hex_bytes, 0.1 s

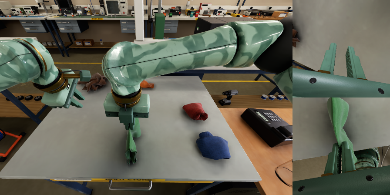R -53 313 201, -5 100 -1, 100 5 0, 4. L -248 295 294, 0 94 35, -1 35 -94, 20. Base. Head 0 43. Camera 1269, 0 68 73, 100 0 0

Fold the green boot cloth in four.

8048488468607FF7FBF67800800800800800800D18800800800800800
